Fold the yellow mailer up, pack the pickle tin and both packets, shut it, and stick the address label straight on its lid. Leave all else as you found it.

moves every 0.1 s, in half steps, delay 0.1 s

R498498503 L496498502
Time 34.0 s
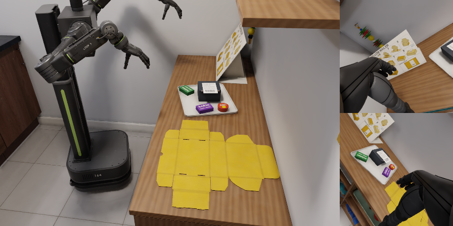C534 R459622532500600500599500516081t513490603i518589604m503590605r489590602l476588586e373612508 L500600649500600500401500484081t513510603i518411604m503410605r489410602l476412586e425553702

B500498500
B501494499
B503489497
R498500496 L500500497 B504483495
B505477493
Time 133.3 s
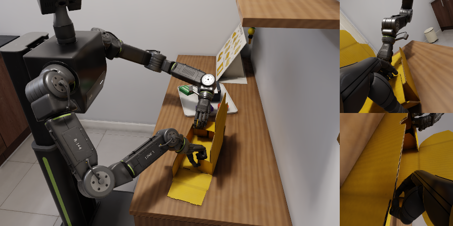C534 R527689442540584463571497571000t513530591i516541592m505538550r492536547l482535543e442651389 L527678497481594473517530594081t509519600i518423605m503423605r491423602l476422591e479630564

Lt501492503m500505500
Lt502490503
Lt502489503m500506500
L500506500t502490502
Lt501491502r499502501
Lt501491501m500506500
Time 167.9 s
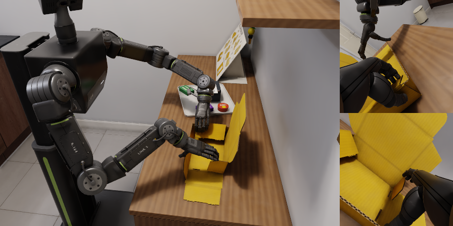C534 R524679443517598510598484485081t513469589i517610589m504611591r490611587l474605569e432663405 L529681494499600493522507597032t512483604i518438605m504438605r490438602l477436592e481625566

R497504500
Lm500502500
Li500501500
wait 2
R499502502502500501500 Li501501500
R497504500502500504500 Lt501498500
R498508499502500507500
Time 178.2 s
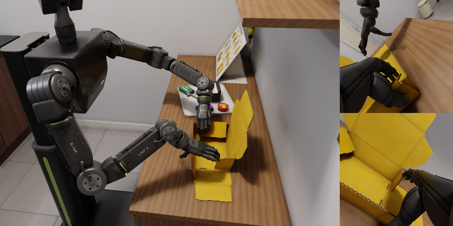C534 R525679442518598511598484486081t513469589i518610590m503611590r489611587l475604571e432663405 L531683495502600494516506599045t513487605i517429606m503430606r490434602l476436592e480626566

R506498502500498503500
R515498504500496503500
R522496507501494506500 Li500502500
R525496507501494506500 Lm501500500
R525496507501494506500
R524496506502494504500
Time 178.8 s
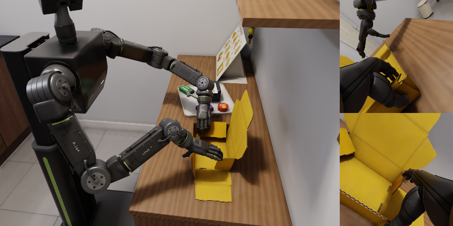C534 R529679444514598512599487489081t513469589i518610590m503611590r489611587l475604571e437661406 L531683495502600494516506599044t513487605i517430606m503430606r490434602l476436592e480626566

R515504504501492506500
R509512502501490506500 Lm499500500
R502518501501492506500
R498520499
Rm500499501
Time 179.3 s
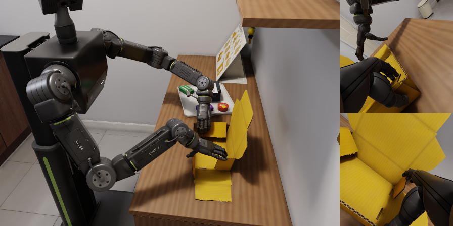C534 R532680444509599514599491495081t513469589i518610590m503612589r489611587l475604571e440660405 L531683495502600494516506599044t513487605i517430606m503430606r490434602l476436592e480626566

R498512499
Rm500496504
Rm500495504
Li501502500
Rm499494505
Rt500505505i500493506m500490508r500494505l502495506 Lt499498499i501500500m501501499l500497500
R500508500500500500500t500510508i500487509m500485511r500489509l502490510 Lt500492499i500503500m501503499r500502500l500498500
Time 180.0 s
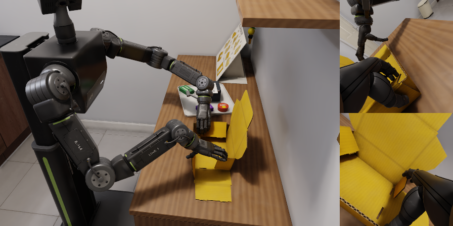C534 R532681444510599514599490495081t512469589i518609591m504614589r489610588l475603572e439660405 L531683495502600494516506599044t513486605i518430605m503430606r490434602l476436592e480626566

R500506500501500498500t501512509i500487509m500485511r500488509l501494507 Lt500491498
R500508500500500497500t501503503i500493504m499485510r500495504l500495504 Li500504500
R498508499t501501500m499493503r500497502l500499501 Lt500491499i500505500m500503500r500501500l501501500
R498508499500502497500t501501500m499497500 Lt500493499
Rt501504502i500497501m499495501r500496502l500499500 Lt500495500i500503500m500501500r500501500
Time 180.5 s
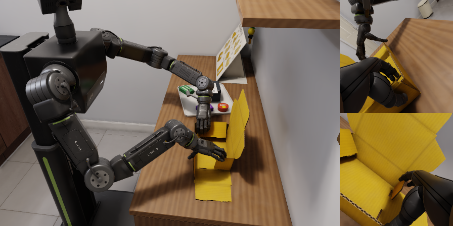C534 R532680444514598513599487495081t512472593i518597599m504608594r489599597l476595581e438660405 L531683496502600494516506599037t513483604i518433606m504434605r490436602l477435592e480626566

R498504499501502496500 Lt500497500i500501500
R498502499 Lt500498500
Li500499499m500499500
Rt501504502m500496502 Lt500498499
Rt501504502i500499501r500499501l500500501 Lt500499500i500499500
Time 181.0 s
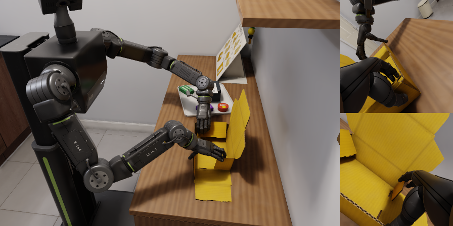C534 R532680444516598513599485495081t512477595i518595600m503606595r489596598l476593581e438661405 L531683495502600494516506599039t513484605i518432605m504433605r490437602l477435592e480626566

R497504500500500500500t500503502i500498502m500495503r500498501l500499502
Rt500502501m500494503r500498502l500498502 Lt499499500
Rt500502502i500497502m500494504r500498502l500497502
Rt500503501i500497501m500493504r500498502
Rt501503501i500497501m500493504r500497501l500498501 Lm500499500
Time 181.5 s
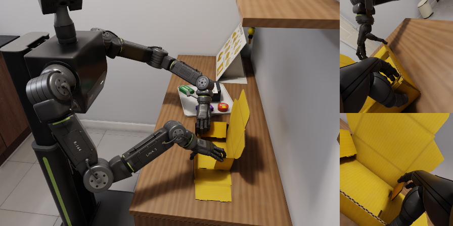C534 R532680444517598513599484495081t512481598i518591602m504606596r490594601l476591584e437661405 L531683495502600494516506599040t513485605i518432605m504433605r490437602l477435592e480626566

R497504498t501504501i500498501m500492504l500498501
R496504499t501503502i500498501r500498501
R494504498t500503502i500498501m500492504l500499501 Lt500499500
R493504499t500505502i500497501m500491504r500499501l500499501
Rt500507503i500496502m499491504r500498500
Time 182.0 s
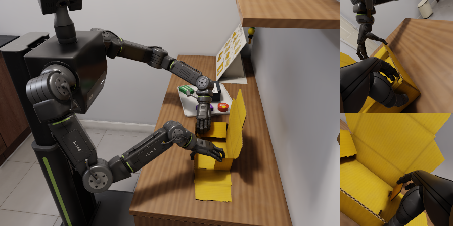C534 R532680444517598513599484495081t512485600i518588604m504603598r490591602l476589585e437661405 L531683495502600494516506599041t513485605i518431605m504432605r490437602l477435592e480626566

R496506499t500508503i500494502m499489505r500497500l500498501
R497508500t501511503i500493502m499489505r500495500l500497502
Rt501511503i500494502m500489505
R498510499t501510503i500495502m500491504r500497500l500497502
Rt501504501i500499500r500498500
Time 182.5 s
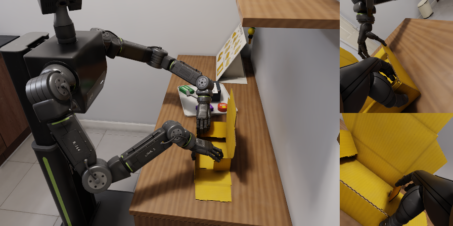C534 R531680444518598513598483495081t512493603i517580607m504597602r490585602l476585587e436661405 L531683495502600494516506599041t513485605i518431605m504432605r490437602l477435592e480626566

Rt501501500i500501500m499493503
Rt501498499i500504499
Rt500498499r500499500
Rt500497499i500502499
Rt500497499i500503499m499494502
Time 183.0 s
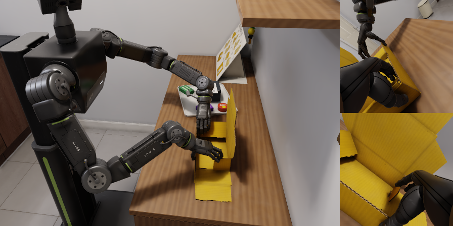C534 R531680444518597513598482495081t512490602i517580607m504597602r490584602l476584588e436661405 L531683495502600494516506599041t513485605i518431605m504432605r490437602l477435592e480626566

hold
Ri500504499
Rt501499501
Ri500504499 Lt500497499i500501500m500501500
R500510500 L501520506t500485497i500507500m500504500
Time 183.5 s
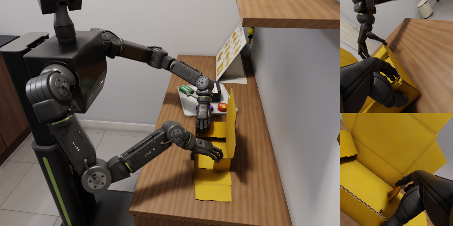C534 R531680444518597513598482495081t512485601i517583606m504597602r490584602l476584588e436661405 L531683495502600494516506599041t513485605i518431605m504432605r490437602l477435592e480626566

R503510500t500502500m499495503 L500542513t502471491i500515498m500508499
L499548517t503469489i500517497m500509498
Rt500502500 L500538513t503473489i499518495m500509498r500502500l500502500
L498526509t502479492i499518495m500508498r500505500l500505500
Rt501502501 L499524504i499519494m500508498r500505500l500505500
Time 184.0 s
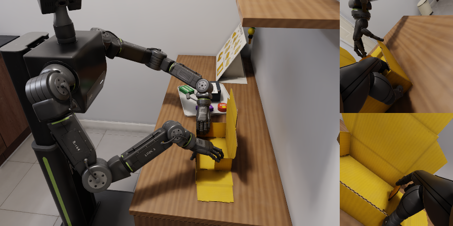C534 R531680444518598513598483495081t511484600i517585606m504599602r490584602l476584588e437661405 L531689498502600493515506599011t513466600i517442604m504442603r490439602l477437592e479628566

L501522506t502482493i500518495m500507499r500505500l500505500
L501522506t502481492i500516495m500506499r500504500l500504500
L499522507t502481491i500516495m500506499
L499524507t502481490i499517494m500507498r500503500l500503500
L501524508t504477486i499516495
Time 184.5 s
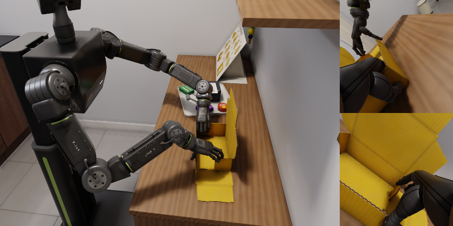C534 R531680444518598513598483495081t512484600i517585606m504599602r490584602l476584588e437661405 L531690499502600493515507599003t514461599i518446604m504446603r490445602l477443592e479629566

L501524508t504477486i499517494
L499524507t504477486r500505499
hold
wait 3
L499526504t503482490i499516495m500507498
L501528506t502486493i499514496m500506499r501504499
